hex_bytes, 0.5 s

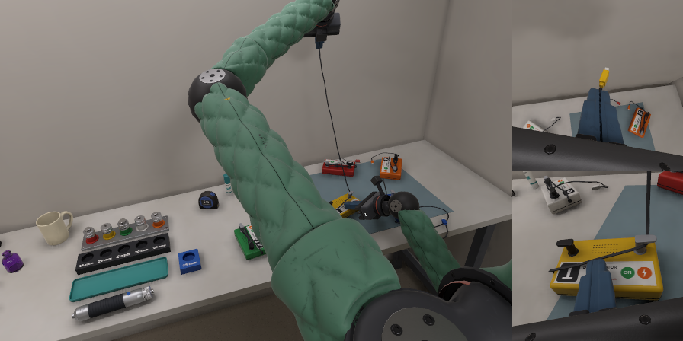R 259 801 983, -63 44 64, 71 -1 70, 0. L 184 302 1215, 6 74 67, 100 -1 -7, 0. Camera 845, -4 54 84, 100 8 0

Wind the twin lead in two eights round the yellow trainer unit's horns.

8027F28008028007FFFEF4347F834780F7837F9FFF
